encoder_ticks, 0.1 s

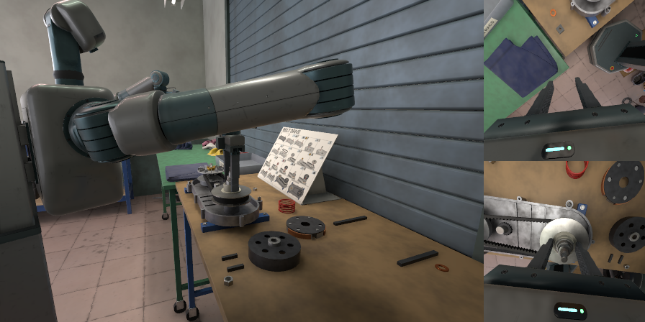R joints 105 47 -97 136 -80 85 -70, 431 -191 941, 0 0 -100, -39 -92 0, 57. L joints 98 64 -68 116 106 -114 4, 486 380 1065, 0 0 -100, -80 -60 0, 56. Torso joints 626. Base. Camera -74 -775 1188, 67 71 -21, 73 -69 -1
3246,2586,945,3594,1138,3020,1257,57,3158,2772,1278,3372,3258,749,2088,56,626,0,0,2048

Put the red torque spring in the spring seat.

3277,2584,954,3586,1175,3029,1250,64,3159,2772,1278,3372,3258,749,2088,56,626,0,0,2048
